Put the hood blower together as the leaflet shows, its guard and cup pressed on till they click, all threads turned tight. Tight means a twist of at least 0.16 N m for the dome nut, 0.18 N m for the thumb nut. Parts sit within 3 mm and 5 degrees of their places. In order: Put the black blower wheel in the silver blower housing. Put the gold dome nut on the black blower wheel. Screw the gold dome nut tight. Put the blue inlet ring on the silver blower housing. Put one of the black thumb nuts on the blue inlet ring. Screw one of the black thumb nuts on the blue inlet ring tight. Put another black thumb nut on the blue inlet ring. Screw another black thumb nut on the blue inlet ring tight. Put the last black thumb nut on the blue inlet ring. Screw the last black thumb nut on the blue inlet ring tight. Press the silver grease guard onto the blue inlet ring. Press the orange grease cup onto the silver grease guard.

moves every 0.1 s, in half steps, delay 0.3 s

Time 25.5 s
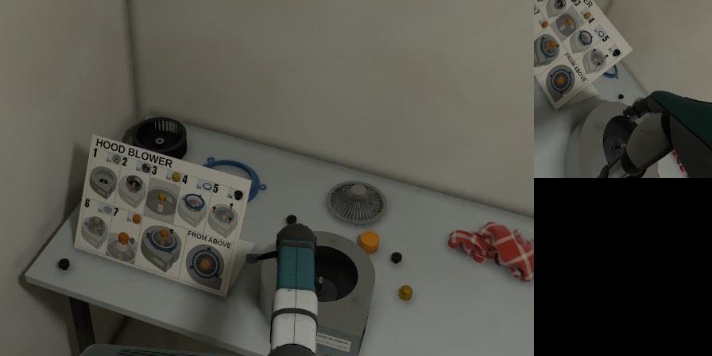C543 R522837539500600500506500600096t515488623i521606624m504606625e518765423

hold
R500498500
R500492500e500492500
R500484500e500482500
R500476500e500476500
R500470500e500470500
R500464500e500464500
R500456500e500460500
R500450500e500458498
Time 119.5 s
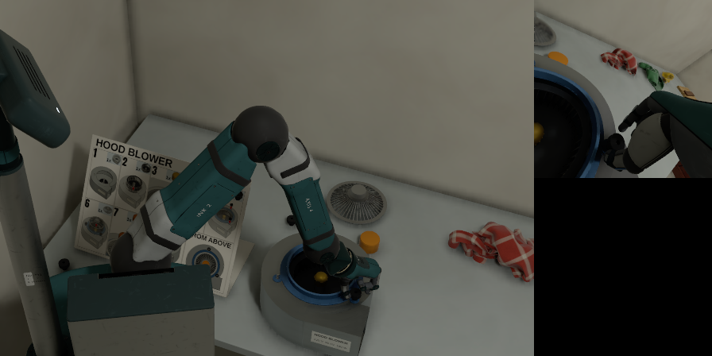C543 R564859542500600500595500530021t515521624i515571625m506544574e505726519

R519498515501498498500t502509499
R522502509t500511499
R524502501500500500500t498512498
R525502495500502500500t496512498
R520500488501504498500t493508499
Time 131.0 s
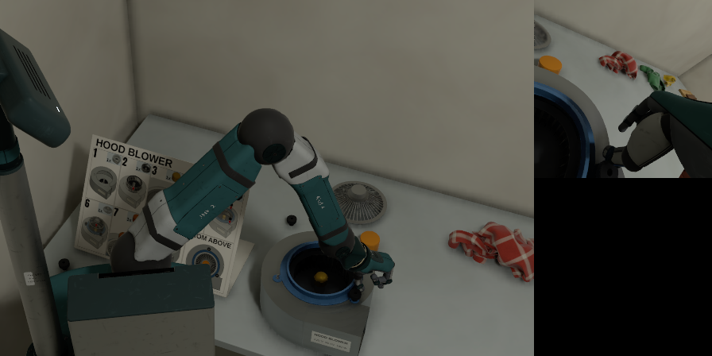C543 R572859545500600500595500531016t520526624i515571625m506544574e507728520

R487500482t498495501
R483500489t500495501
R479502493
R479500500t502496500
R480500508500498500500t503496500
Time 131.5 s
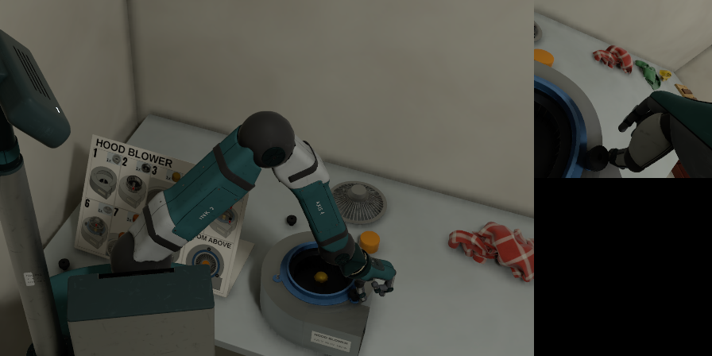C543 R572859540500600500596500528016t512526624i515571625m506544574e507728518

R477500513500496500500
R479500514500496500500t507494501
R486500509t510494501
Rt508499500
Rt503501500
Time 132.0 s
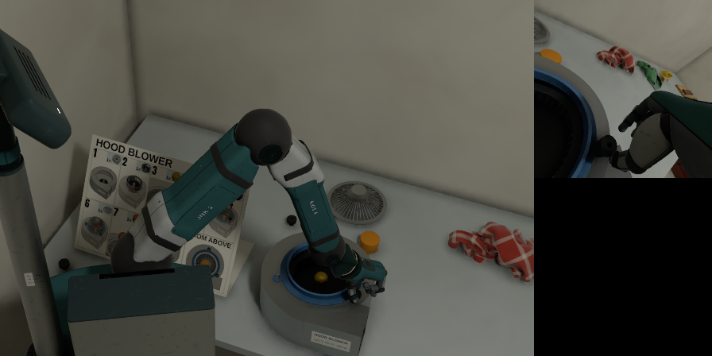C543 R567859540500600500596500529018t507524623i515571625m506544574e505726518

Rt499503500
R499498502496494500500t498502500i500499500
R498498504488482498500t498507499i500494499m500500499
R496500503480468496500t499512498i501488498m500500497
R494500503472458494500t499515497i501487497
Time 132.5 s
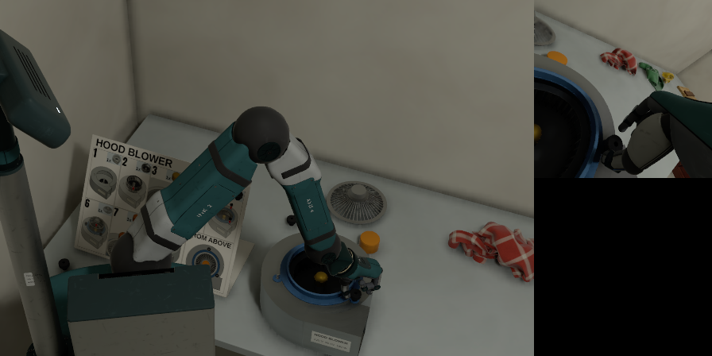C543 R565859542500600500595500530023t518519625i515571625m506544574e505726519

R494498503469452490500t497501500i499505501m500500502
R495498504469448486500m500500502
R493498505471450482500t496497501i499510502m500500502
R491500504475458482500t499498500i500503500m500500501
R492500502482472486500t500506500i500494500
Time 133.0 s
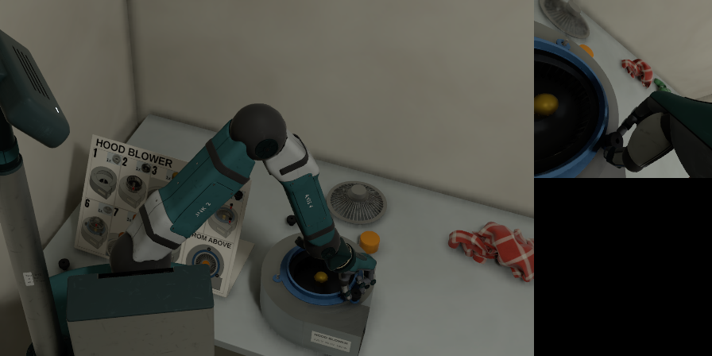C543 R563859542508598480581505558013t517525624i516563624m506543571e504725520

R496500500492486494500t501507500i500494500
Ri500495500
Rt501500500i500494500
Rt500499500i500494500
Ri500496500
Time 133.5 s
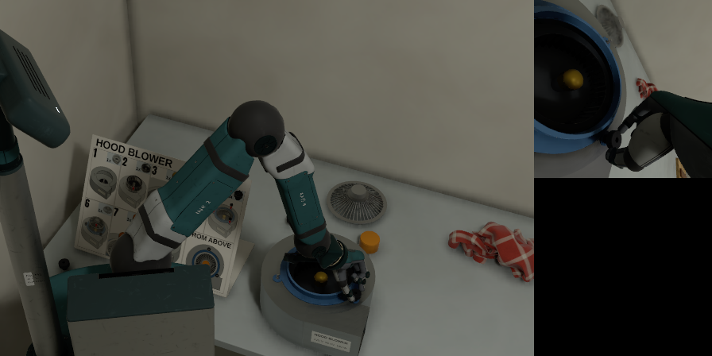C543 R563859542529590468559509580013t515527624i515567626m506543574e503725522

Rt501509498i501494498
Rt501517495i502487495m500500497
Rt502523492i503480492
Rt502522493m500500497
Rm500500497
Rm500500497
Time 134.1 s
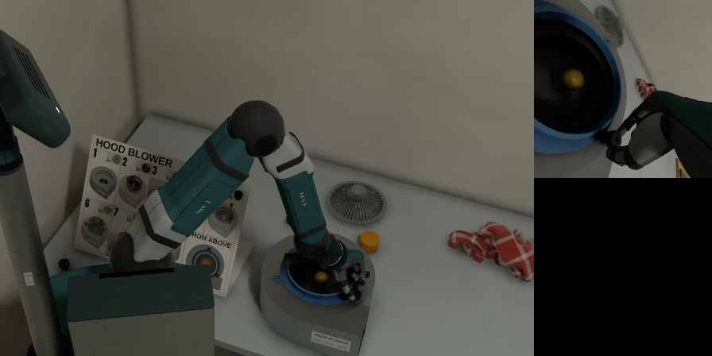C543 R563859542529590468559509580009t515529624i515563626m506543574e503725522

R500500500504504502500m500500497
R503500499510518512500
R505498498517532520500m500500497
R508498498522544523500
R506498497526552523500
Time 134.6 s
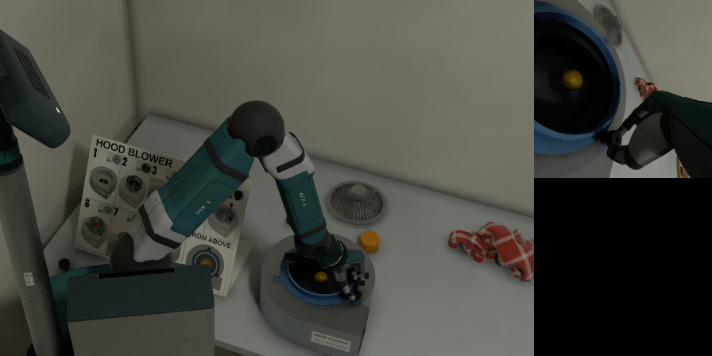C543 R563859542526591469562509578008t514530624i515563625m506544568e503725522

R507498495529560522500t506521493m500500497
R506500492533564520500
R506500489535568514500
R502500488538570509500t510521493m500501499
R499502488539566503500
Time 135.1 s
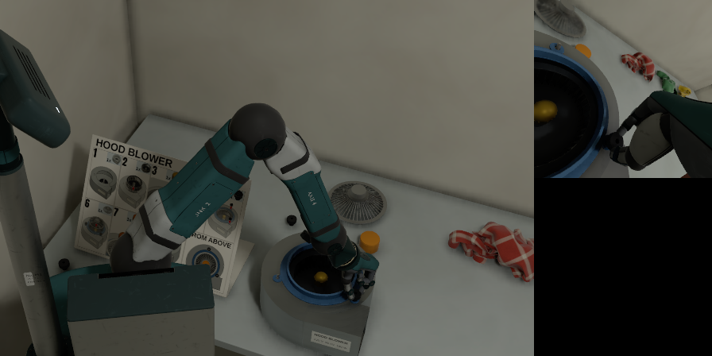C543 R563859542495599488589510544008t510530624i515562625m507544565e503725520

R498502487539562498500t513521493
R497504489539558496500
R495504488538550493500
R496504491534540491500t516521494
R497504496525528491500
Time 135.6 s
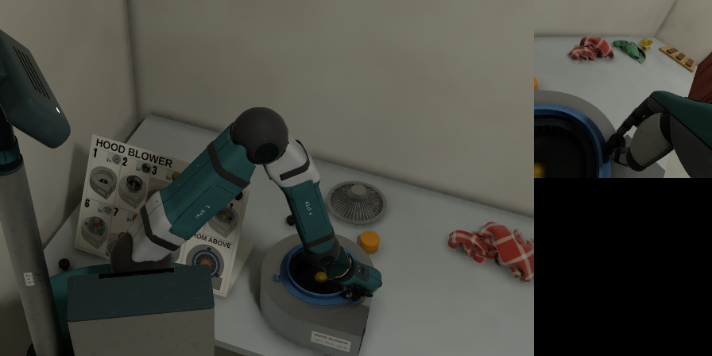C543 R563859541495596529599509487008t507530623i515562625m507545563e504725517

R500502500514514494500
R502502501t517519494
hold
hold
R504502502t511511498i502488497
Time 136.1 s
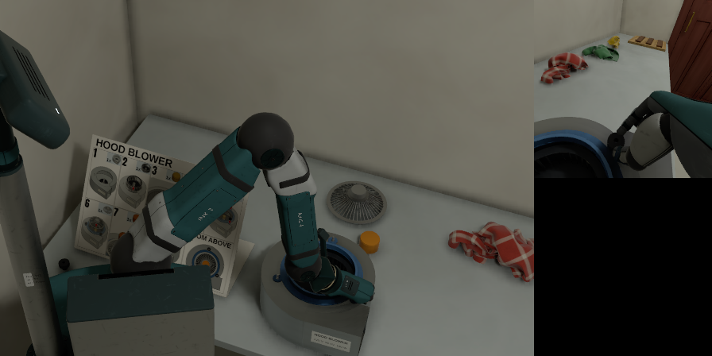C543 R563859540512586549593509463006t507533623i515563625m507545563e507727517

Rt502502500i500498500
Rt500498500i500502500
R504502502497498501500t501496500i500503499
R505502503486486504500t503492500i500506499m500500502
R506500506476474507500t507492502i500507500m500498504
R506498506468462510500t509492502i500504501m500500506
R505496507463452510500t507496501m500500506
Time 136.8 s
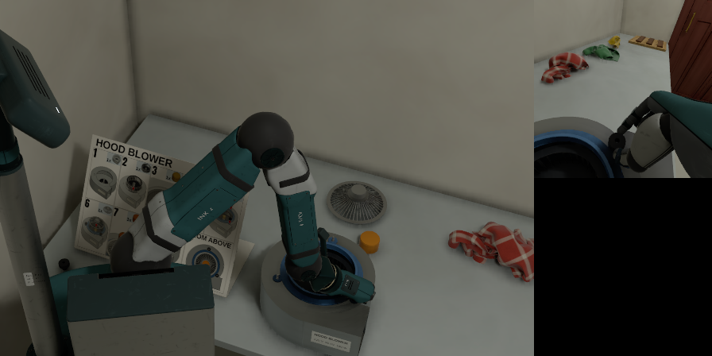C543 R563859541510587548593509465010t506530622i515566625m507545563e507727517

R502496508460444506500t503500500m500500506
R502496508461438502500m500500505
R500498509462434496500m500499503
R498500508462432491500m500500502
R497500510465432486500
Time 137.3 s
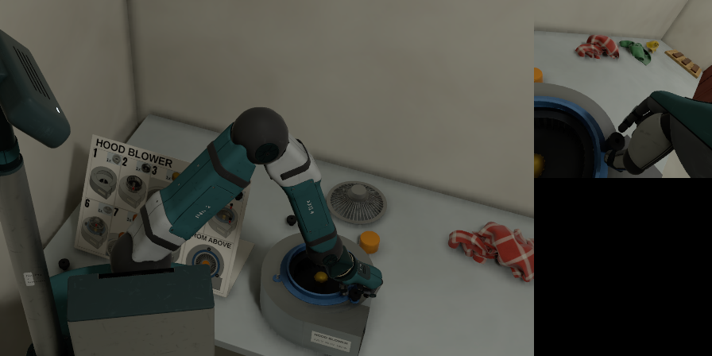C543 R563859541490598516599510504020t515522624i515571626m507544571e504725517

R495500509466436482500
R493500505470442480500
R493502505474446477500
R493502505478456477500
R494502503483466477500t500504501i500493500
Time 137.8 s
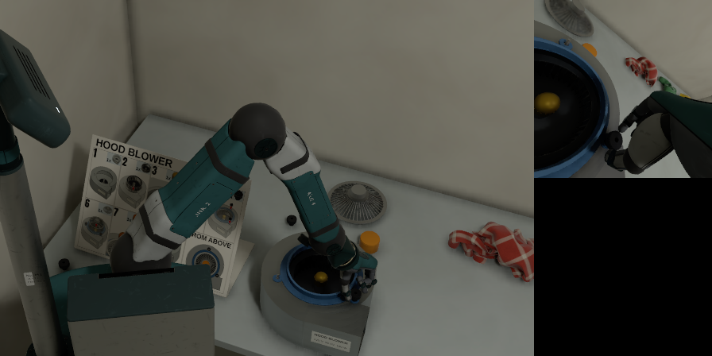C543 R563859541505597478580510559019t515523624i515571626m507543574e503725520

R495502502490480485500
Rt500504500i500493499
Rt500506500i500493500
R500500500t500506500i500498500
Rt501504499i501495499
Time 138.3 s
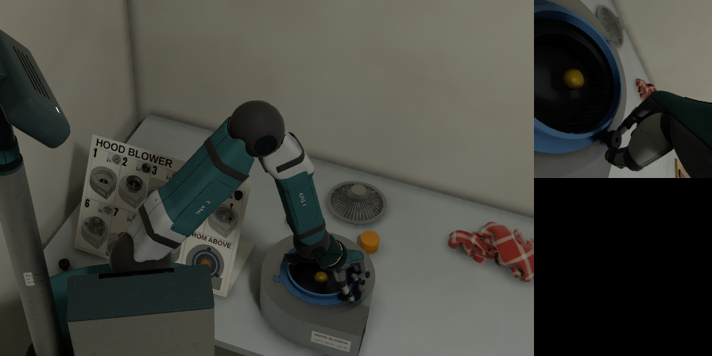C543 R563859542530590468559509580013t515526625i515566626m507543574e503725522

Rt501512496i502486495m500500498
Rt502520493i504478492m500500497
Rt502523492i504476490
Rt503524492i504476491m500500497
R500500500501502503500m500500497
R503498499508514511500m500500497
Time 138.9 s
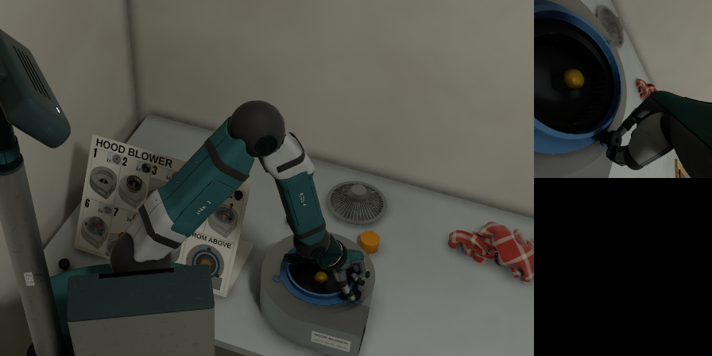C543 R563859542530590468559509580009t515529624i516563626m507544572e503725522

R504498497515530519500m500500497
R505498496520540522500
R506498494524550524500t506524492m500500497
R506498492528558524500
R505498491533564520500t508524492m500500497
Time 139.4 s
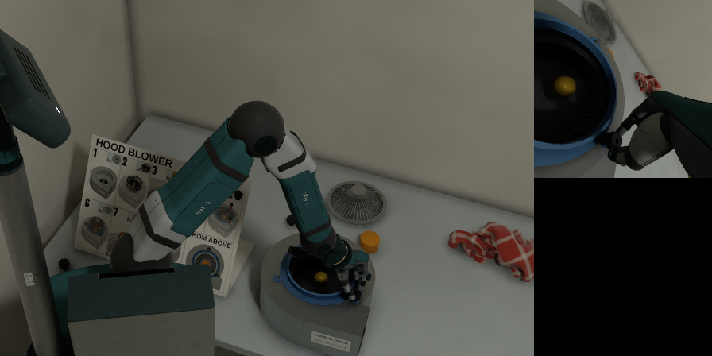C543 R563859542516595472570509571009t512528624i516562626m507544568e503725521

R503500490535568514500
R501500489537570511500t513524492i503479491m500501498
R498500490539568507500
R497502489540566501500t518523492
R495502488540560496500t520523492
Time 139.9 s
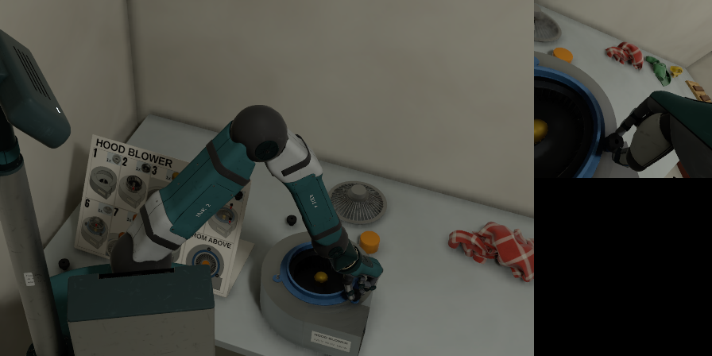C543 R564859541490600501596509525007t505530623i517560625m507544564e504725519

R495502488538552493500
R497504489534542491500t521522493
R496504491531534489500
R498502492517520493500
R501502494505508498500
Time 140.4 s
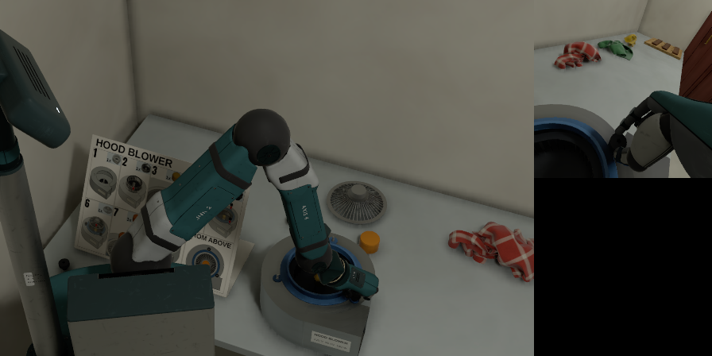C543 R563859541503592540596509474006t505532622i518562626m507545563e505726517

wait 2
Rt511511498i500488496
Rt500501500i500500501
Rt500498500i500502500
R503500495500500500500t501496500i500504500
R504500497488490505500t504492501i499507499m500499503
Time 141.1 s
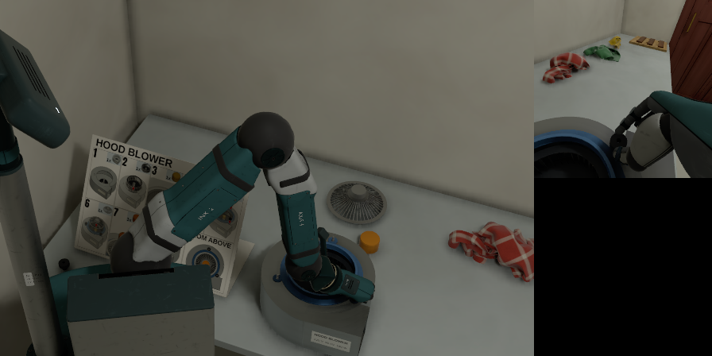C543 R563859541511586549593508464006t506532622i518562626m507545563e507727517

R504498500475474509500t508491501i498508499m500499506
R504498505468462510500t508494501i498504499
R505496507464454508500t506498501i498501500m499500506
R504496509461446504500m499500505
R502498508461438502500m500500504
